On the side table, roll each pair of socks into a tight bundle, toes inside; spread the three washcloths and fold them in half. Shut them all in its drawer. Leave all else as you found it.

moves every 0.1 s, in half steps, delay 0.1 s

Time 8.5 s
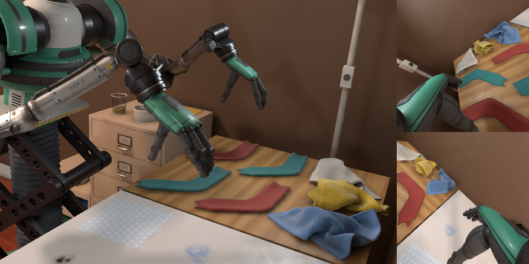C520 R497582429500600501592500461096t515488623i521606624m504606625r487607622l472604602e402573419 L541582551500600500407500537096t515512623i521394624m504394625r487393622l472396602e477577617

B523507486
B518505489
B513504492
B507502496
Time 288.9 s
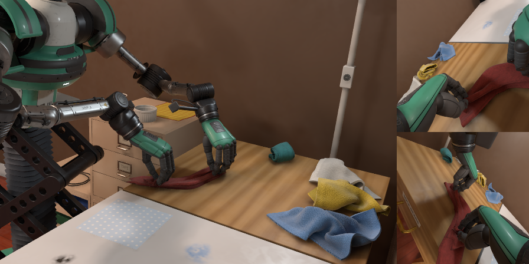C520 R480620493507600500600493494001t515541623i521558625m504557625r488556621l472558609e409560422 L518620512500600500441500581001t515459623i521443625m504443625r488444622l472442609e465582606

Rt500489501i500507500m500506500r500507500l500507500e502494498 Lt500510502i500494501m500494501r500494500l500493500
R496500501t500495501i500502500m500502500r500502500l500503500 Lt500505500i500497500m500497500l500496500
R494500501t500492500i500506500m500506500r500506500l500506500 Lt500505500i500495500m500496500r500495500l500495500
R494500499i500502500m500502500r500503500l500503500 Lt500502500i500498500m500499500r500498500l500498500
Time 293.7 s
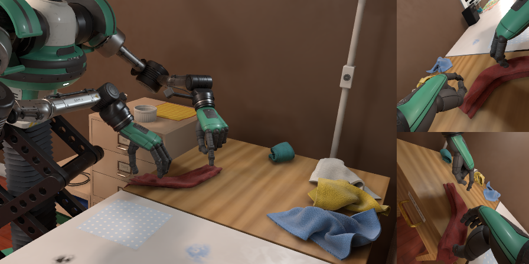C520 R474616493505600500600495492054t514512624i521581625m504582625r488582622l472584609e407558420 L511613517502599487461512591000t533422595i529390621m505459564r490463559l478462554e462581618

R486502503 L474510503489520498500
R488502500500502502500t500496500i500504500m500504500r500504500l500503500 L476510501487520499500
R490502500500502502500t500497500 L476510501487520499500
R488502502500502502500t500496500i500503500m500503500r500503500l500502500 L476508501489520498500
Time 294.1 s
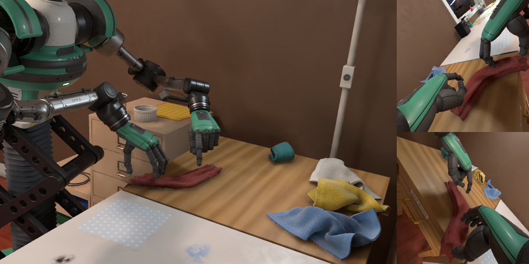C520 R470617494503600500599497490064t515508624i521586625m504586625r488587622l472589609e406558420 L505615517501597478477522595000t533422595i529390621m505459564r490463559l478462554e458582623

R488502502500502502500i500503500r500502500l500502500 L474508501489520498500
R488502502500502502500t500496500i500504500m500504500r500504500l500503499 L474508501489520498500
R488502502500502502500l500503499 L476508501489520498500
R488502502499502504500t500496500i500503500m500504500r500504500l500504498 L476508501487520499500
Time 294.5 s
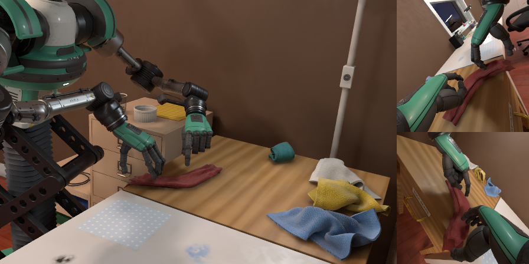C520 R468617494501600500599499489072t515504624i521590625m504590625r488591622l472591609e406559420 L499617517499595470492530595000t533422595i529390621m505459564r490463559l478462554e455583625

R488502500499502504500l500503499e504496501 L476510501487520499500
R488502502500502502500t500496500i500504500m500504500r500504500l500504498e502496500 L476510501489520498500
R488502500500502502500 L476508501489520496500
R490502500500502502500 L479512498491516498500
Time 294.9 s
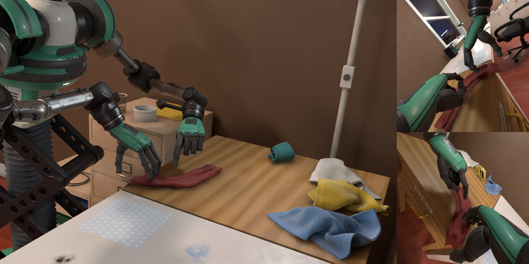C520 R466618495499600500599501487078t515500624i521593625m504593625r488594622l472594608e406558420 L495619517496593463505537593000t533422595i529390621m505459564r490463559l478462554e453584625

R494504501500502500500t500499500 L489516496496508499500
R498506502t500499500i500501500m500501500r500501500l499504498 L495522495
R498506500500500498500 L499522494
R498506500t500499500i500501500m500501500r500501500 L498522492
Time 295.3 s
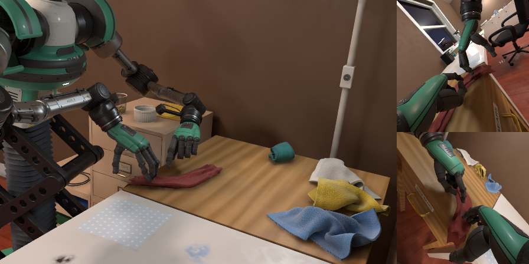C520 R464619495499600500599501486083t515498624i521596625m504596625r487596622l473593608e406559420 L492623516494591460512541591000t533422595i529390621m505459564r490463559l478462554e451587623

R498506500500500498500 L498522492
R498506500 L499518494
R500502500
hold
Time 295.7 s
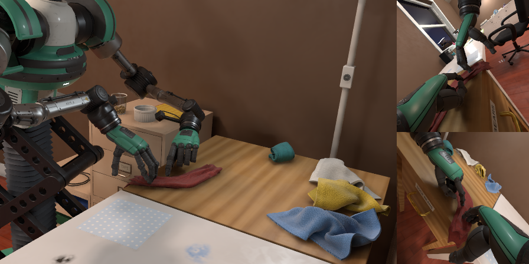C520 R464620495500600500599500486085t515497624i521596625m504596625r487597622l473594607e406560420 L492627515494591460512541591000t533422595i529390621m505459564r490463559l478462554e451588622

hold
hold
R500500500 L503502505
R500502500 L504504511
R500504500 L504506509
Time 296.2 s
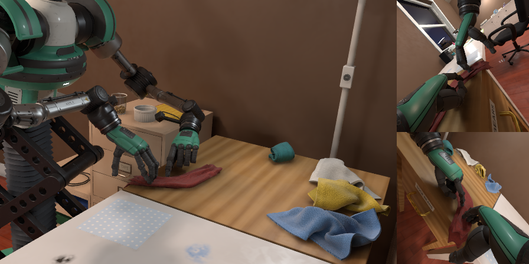C520 R464620495500600500599500486085t515497624i521596625m504596625r487597622l473594607e406560420 L492627515494591460512541591000t533422595i529390621m505459564r490463559l478462554e451588622

L501506504
R498502500 L500506500
R498502500500500498500 L500506498
hold
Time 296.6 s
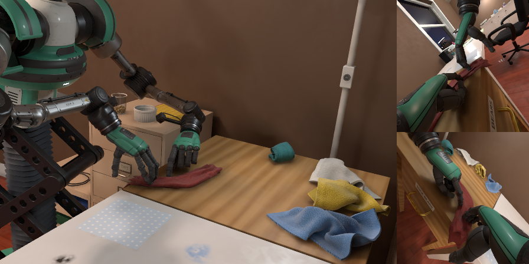C520 R464621495500600500599500486085t515497624i521596625m504596625r487597622l473594607e405560420 L492629516494591460512541591000t533422595i529390621m505459564r490463559l478462554e450588622

hold
R500500500
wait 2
R498500500500500498500m501500500 L502500502i500500501
R494502501501500496500 L504500501
R492502502501500496500 L506500499i500501501
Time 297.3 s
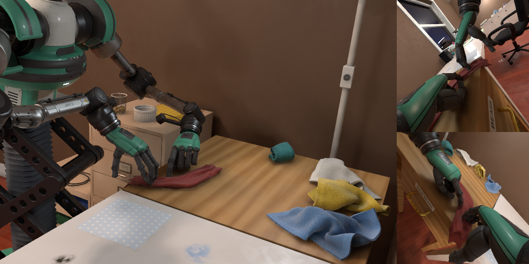C520 R464621495502600500599498486085t515497624i521596625m504596625r487597622l473594607e405561420 L493629516494591460512541591000t533422595i529389621m505459564r490463559l478462554e450588622

R492502502499500496500t500501500i500499500m500499500r500499500 L506498499
R494502501499500494500 L506500501
R494502501499500494500t500502500r500498500l499502499 L506500501i500502500e508494498
R492502500499500494500t500501500r500499500l499503499 L506500499
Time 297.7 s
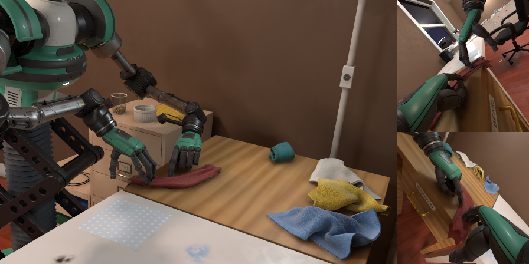C520 R463621495506600499599494486083t515498624i521596625m504596625r487596622l473594607e403561420 L494629516494591460512541590000t533422595i529389622m505459564r490463559l478462554e451588621

R492502500 L506500501
R496502501500500498500r500501500 L502500500
hold
hold
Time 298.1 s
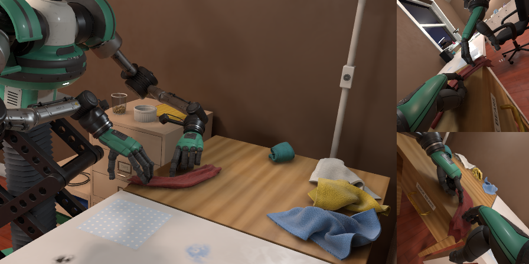C520 R462622495509600499599491486082t515499624i521596625m504596625r487596622l472596606e402562420 L495629516494591460512541591000t533422595i529390621m505459564r490463559l478462554e452587621

Rm499499500 L500500500i499501500
Rm499498500r500499500
R500500500 L498494502
R500502500500500498500i500499500l500499500 L499490506498500500500i499501501
Rm500498500 L500486508
R500502500500500498500m500499500l500501500 L498486509498500500500i500499500
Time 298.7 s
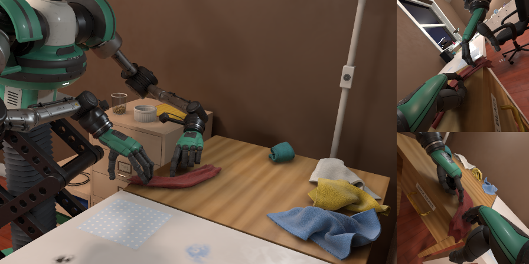C520 R462622495509600498599491486082t515499624i521595625m504595625r487595622l472596607e402562420 L495628516494591459512541590000t533422595i528391621m505459564r490463559l478462554e452587622

R502504500501500496500l501500500 L496486509496500501500
R502504500500500492500t500499500i499501500m500501501r500501500l501500500 L492488512
R502506500498500490500i499502500l500501500 L491488514496500501500
R504506499498500490500t500498500i500503500m501502501r500502500 L489488515494500501500
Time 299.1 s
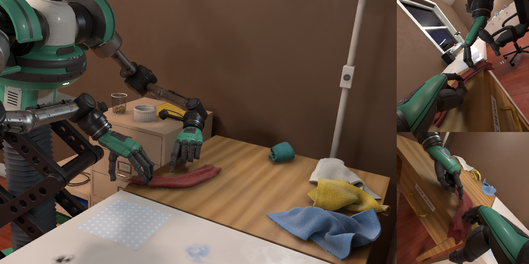C520 R462623495514599498598486486082t515498624i521595625m504595625r487596622l473596606e401563420 L494625519494590457512543589000t533422595i528390621m505459564r490463559l478462554e450586625

R504506499498500490500m501502500 L489488515494500501500
R504506497498500490500m501502500r500502500l500501499 L490486512496502501500
R504506499500500490500t500499500m500502500 L490486512496502501500
R504506499500500490500t500499500m500503500l500502499 L491488514494500501500
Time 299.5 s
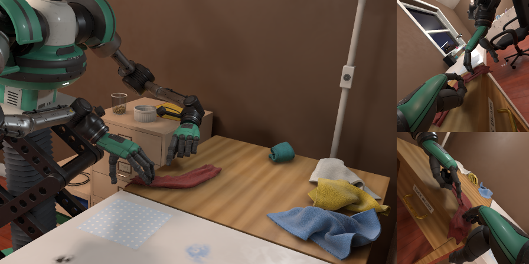C520 R463624495522598497597478487086t515496624i521598625m505597626r487598622l472597606e400564421 L491622522493588454512547588000t533422595i528390621m505459564r490463559l478462554e448586629

R504506499498500492500t500499500r500501500 L489488515
R502504500498500492500 L491490514496500501500
R502502500i500501500 L493492508
R502502500
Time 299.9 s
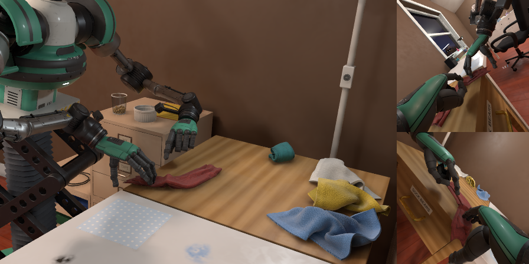C520 R464625495528596496595472487089t515495624i521598625m504600626r487599622l472599605e399565421 L489620525493587451512550586000t533422595i528390621m505459564r490463559l478462554e445585632

Rm499500499
Rm499499499
Ri500499500
Rm500499500
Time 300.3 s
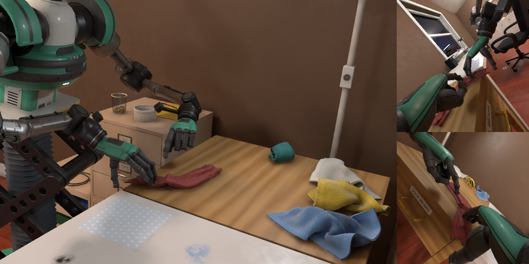C520 R464625495528596496595472487089t515495624i521599625m504599625r487599622l472599605e399566421 L489619524493587451512550586000t533422595i528390621m505459564r490463559l478462554e445585632

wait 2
R500498500500500498500m500499501
R498498502499500494500t500501501i500498501r500498500l500501499
R496500503500500492500t500506501i500496501m500498501r500493500l500497502
R496502503500500492500t500503500i500497500m500498500r500498500l500502499
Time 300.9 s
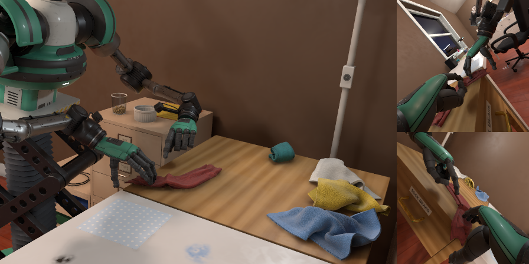C520 R464625495531595496594469487088t515496625i521598626m504598626r487598622l472599605e399566421 L489619524493587451512550586000t533422595i528390621m505459564r490463559l478462554e445585632

R496502503498500492500t500501500i500501500m501500500r500497500l500498501e504502499
R496500503498500490500t500505501i500497501m500498500r500498500l501495502
R498500502498500490500t500503500i500496500m500496500l500499501
R496502503500500492500t500502499i500497499r500496500l500497502
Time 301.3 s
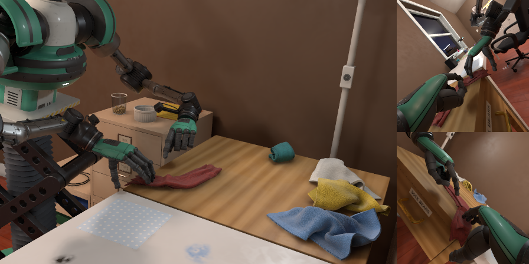C520 R464625495537593495592462487080t515501625i521595626m504596626r487593622l472596606e399567422 L489620524493587451512550586000t533422595i528390621m505459564r490463559l478462554e445585632

R496502503500500492500i500499499m500496500l500496502
R496502501498500490500t500502500i500497500m500495500r500496500l500497501
R496502503498500490500t500505500i500495500l500496502
R496502503498500490500i500495500m500495500r500496500l500495501
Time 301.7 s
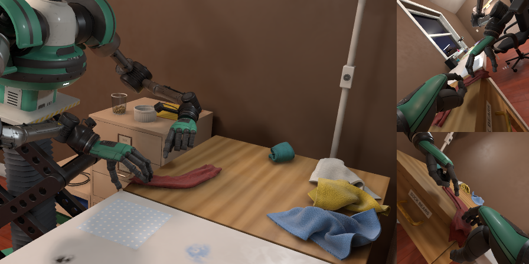C520 R464625496543590494589456487073t515503625i521591626m504591626r487589622l472592608e398569423 L489619524493587451512550586000t533422595i528390621m505459564r490463559l478462554e445585632

R496502501498500490500i500496500m500495500
R496502501500500492500t500499500i500499500m500500499r500497500l500497500
Rt500505500i500497500m500499500r500496500l500497500
Rt500501500i500498500m500498500r500499500l500501500
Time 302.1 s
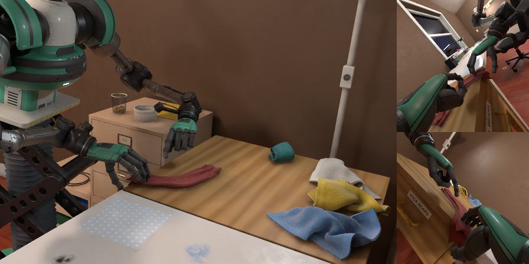C520 R463626496549587493586451488066t515506625i521587625m504587625r488585622l472586609e398570423 L489619524493587451512550586000t533422595i528390621m505459564r490463559l478462554e445585632

R500498502t500504500m500498500r500497500l500498500
Rt500510500i500494500m500496500r500496500l500496500
Rt500500499i500499500m500499500r500502500l500501500
Rt500498500i500501500l500503500
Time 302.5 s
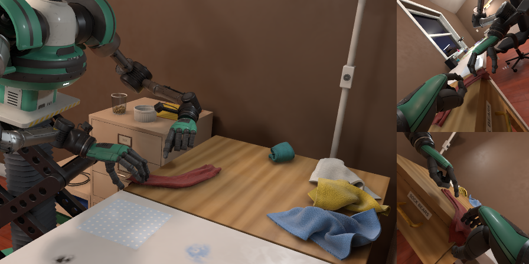C520 R463625496549587493586450488055t515514625i521582625m504584625r488581622l472583609e398570423 L489619524493587451512550586000t533422595i528390621m505459564r490463559l478462554e445585632

Rt500495500m500501500
Rl500501500
hold
Ri500499500r500499500
R500500500500500502500l500499500
R502502500499500506500t500499500i500501500m500501500r500501500l500501500
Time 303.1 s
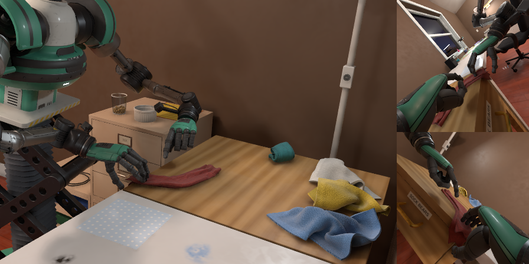C520 R463625496549587494586451488060t515509624i521584625m504585625r488585622l472587609e398570423 L489619524493587451512550586000t533422595i528390621m505459564r490463559l478462554e445585632

R504502499499500506500
R506500499501500504500t500499500m500501500
R505500497501500504500t500498500i500503500m500502500r500502500l500501500
R505502497501500504500i500502500r500501500
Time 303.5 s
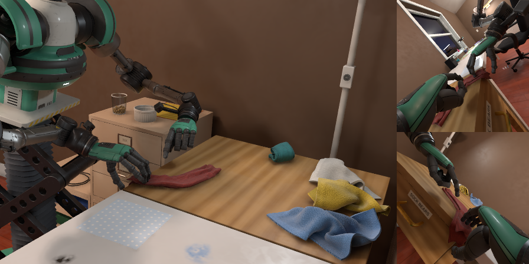C520 R464626496545589494588454488063t515508624i521586625m504586625r487586622l472589609e398570423 L489619524493587451512550586000t533422595i528390621m505459564r490463559l478462554e445585632

R508502498501500504500t500497500i500504500m500504500r500503500l500502499
R508500498501500504500t500498500r500501500
R508500498501500504500t500497500i500504500m500504500r500503500l500503499
R508500498501500504500m500503500l500504499
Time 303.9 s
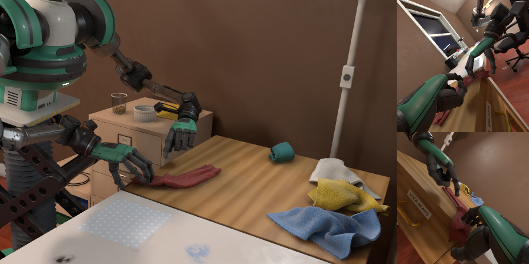C520 R465626496543590494589456487069t515506624i521590625m504590625r487588622l473588610e399569423 L489619524493587451512550586000t533422595i528390621m505459564r490463559l478462554e445585632

R508500498501500504500t500497500i500504500m500504500r500504500l500505498
R508500498499500504500
R507500496t500497500i500504499m500504500r500503500l500503499
R508500498501500504500
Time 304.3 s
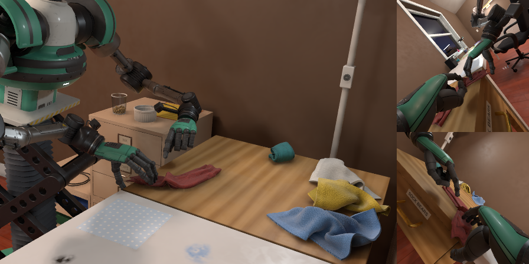C520 R467626495541591494590459487076t515503625i521594625m504594625r487592622l473593608e400569423 L489619524493587451512550586000t533422595i528390621m505459564r490463559l478462554e445585632

Rt500498500i500501500m500501500
Ri500498501m500498500
hold
Ri500497500m500497500
hold
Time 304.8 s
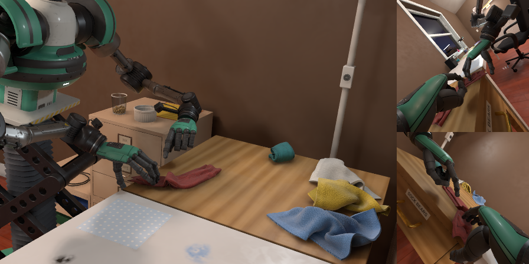C520 R468626495540592495591460487080t515500625i521595625m504595625r487594622l472595607e400568423 L489619524493587451512550586000t533422595i528390621m505459564r490463559l478462554e445585632

R500500500500500498500t500502500i500497500m500497500r500499500l500499500
R500498500498500492500t500504500m500498500r500495500l500495502
R500496502498500488500t501500500m500499500r500500499l500501500
R500496502499500486500t500501500i500498500m500499500r500496500l500497501
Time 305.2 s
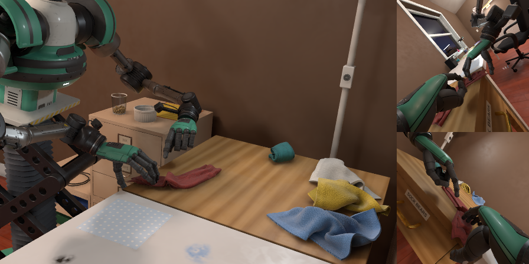C520 R468626495542591494590458488075t515502625i521592625m504593625r487592622l472593608e400569423 L489619524493587451512550586000t533422595i528390621m505459564r490463559l478462554e445585632

R500496502499500484500t500507500i500496500m500497500r500495500l500496501
R498496502499500484500t500503500i500497500r500497500l500498501e503506505
R497498505499500486500t500502500r500496500l500499500
R498500502498500488500r500499500l500500499
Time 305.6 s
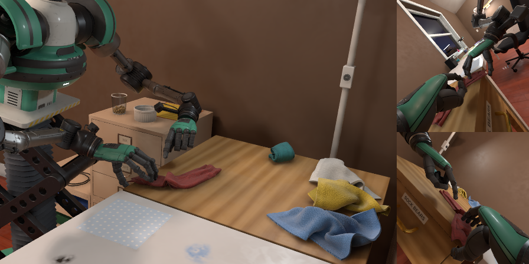C520 R468625496552585493584448488068t515507625i521589625m504590625r487587622l473587610e399570424 L489619524493587451512550586000t533422595i528390621m505459564r490463559l478462554e445585632

R496502503498500488500t500504500i500495500m500495500r500497500l500499499
R497500505499500486500l499501499
R497500505499500486500t500504500i500495500m500495500r500496500l499502499
R496500503497500486500t500504500i500496500m500495500l499503498
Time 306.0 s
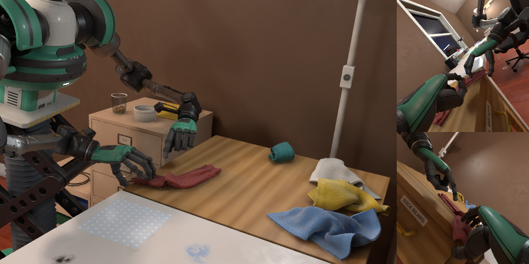C520 R468625496560580492579440489062t515509625i521585625m504586625r487585621l474583611e399572425 L489619524493587451512550586000t533422595i528390621m505459564r490463559l478462554e445585632

R496500503497500486500i500498500m500499500r500495500l499499498
R496500503499500486500t500499500r500499500l499500498
R496500503500500488500t500504500i500495500m500495500r500495500l499502498
R496500503498500488500m500495500l499499499
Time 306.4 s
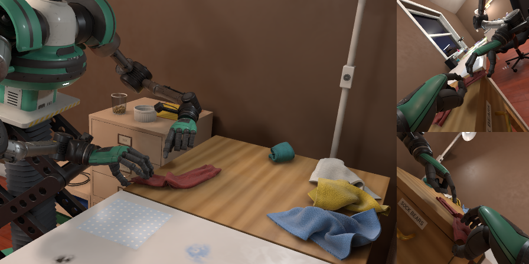C520 R468624497568573491572432490056t515512625i521582625m504583625r487580621l473581610e399575427 L489619524493587451512550586000t533422595i528390621m505459564r490463559l478462554e445585632

R497500505498500488500i500495500m500495500r500495500l500495500
R498500502500500490500t500505500i500496500m500495500r500497500
R498498500501500494500i500495500m500495500r500495500l500494500
R498498500499500496500t500504500i500495500m500495500l500495500
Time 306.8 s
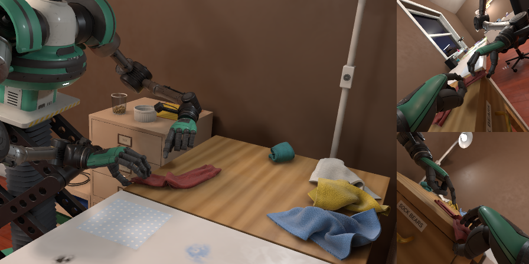C520 R467624497574567490566425490043t515517625i521575625m504576625r487575622l473578609e399577428 L489619524493587451512550586000t533422595i528390621m505459564r490463559l478462554e445585632

R498498500499500496500t500505500i500495500m500495500r500495500l500495500
R496498501499500496500t500505500i500496500m500495500l500496500
R496498501499500496500t500505500i500495500m500495500r500495500l500495500
R498498500499500496500t500505500m500495500
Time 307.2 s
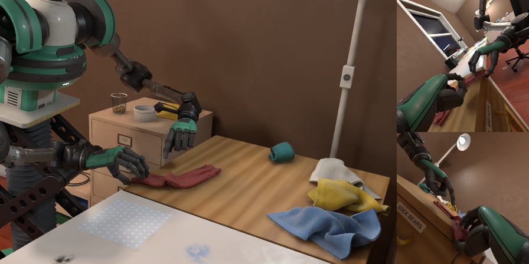C520 R467624498576564490564424491032t515523625i521569625m504570625r488569622l472571609e399577428 L489619524493587451512550586000t533422595i528390621m505459564r490463559l478462554e445585632

R498498500499500496500t500502500i500499500m499500500r500496500l500496500
Rt500507498i500496499m500499499r500495500l500495500
Rt500501500i500499500m500500501r500499500l500499500
Rt500506499i500497500m500498500r500496500l500497500
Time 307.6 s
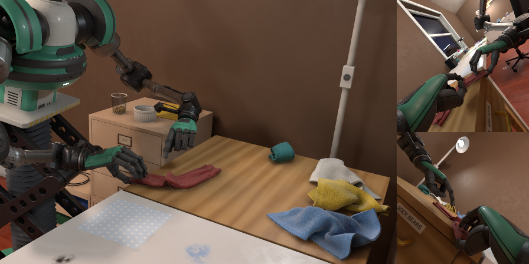C520 R466624498577563489562422491025t515527624i521566625m504567625r487565622l472567609e399578429 L489619524493587451512550586000t533422595i528390621m505459564r490463559l478462554e445585632

Rt500510498i500495499m500497500
Rt500499500i500501500m500499500r500503500l500502500
hold
Rr500504500
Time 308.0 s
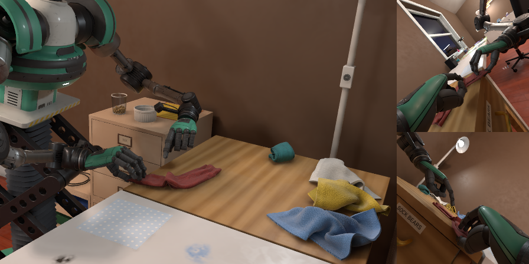C520 R466624498577563489562422491014t516534623i521562625m504565625r487562622l472565609e399578429 L489619524493587451512550586000t533422595i528390621m505459564r490463559l478462554e445585632

hold
hold
R500498500r500498500l500498500
R498498500500500502500t500504499i500498499m500498499r500494500l500494500
Rt500502500i500498500m500497500r500498500l500498500
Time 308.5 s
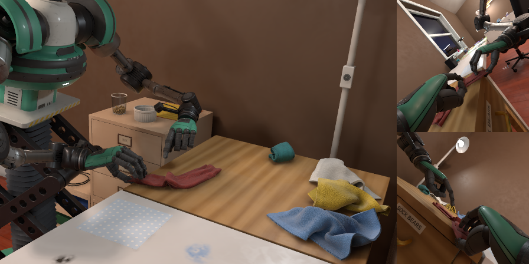C520 R466623498577563489562422491022t515528624i521565625m504565625r487565622l472567609e399578429 L489619524493587451512550586000t533422595i528390621m505459564r490463559l478462554e445585632

R498496498500500502500t500501500i501500500m500499500r500496500l501497500
R498496498501500504500t500504499i500498500m500499500
Rt500503500i500497500m500496500r500496500l500497500
R498498500500500502500m500495500
